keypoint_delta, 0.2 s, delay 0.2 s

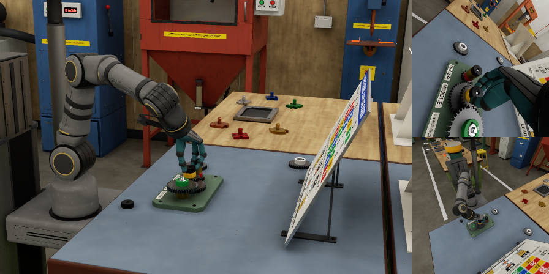R -34 487 1351, -1 100 -1, 69 1 72, 21, tips 12 23 104, 19 56 105, 4 57 104. Base. Camera 558, 0 29 96, 100 -1 0

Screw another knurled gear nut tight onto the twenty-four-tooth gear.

R500500499503500531499500473t504530487i498484495m501486494 B500500500
